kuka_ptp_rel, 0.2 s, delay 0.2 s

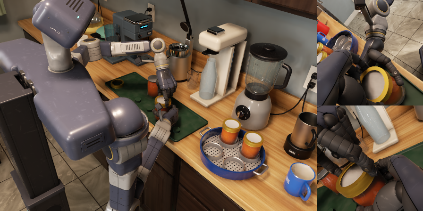R joints -90 2 62 101 21 -28 55, 480 94 67, 22 93 -30, 97 -23 0, 63, tips 15 9 124, 21 86 126, 4 88 125, -12 89 122, -27 84 109. L joints 35 83 -82 76 116 -82 -70, 481 90 122, 0 0 -100, 32 95 0, 46, tips 14 -6 124, 14 -88 125, 6 -45 62, -10 -43 56, -22 -42 51. Torso joints 630. Base. Camera -192 -668 841, 52 61 -60, 77 -64 2

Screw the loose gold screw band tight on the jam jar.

R: PTP_REL {A1 0.02, A2 -0.02, A3 0.01, A4 0.01, A5 0.09, A6 -0.01, A7 -0.05}
R: GRIP(48.3)
L: PTP_REL {A1 -0.52, A2 0.01, A3 0.09, A4 -0.74, A5 0.16, A6 -0.80, A7 -0.94}
L: GRIP(31.2)
